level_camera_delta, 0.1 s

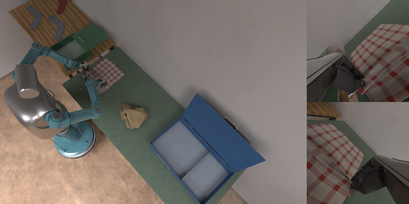R -408 1752 945, 0 100 0, 71 0 71, 0, tips 14 36 125, 21 51 126, 5 52 126. L -584 1753 1120, 0 100 0, -71 0 -71, 0, tips 15 -36 124, 22 -49 125, 7 -49 125. Base. Camera 1827, 4 91 41, 100 -4 0

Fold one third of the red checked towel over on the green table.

R511514510500500500500t505535483i498477489m500489494 L511513510500500500501t504468485i497521489m498510495
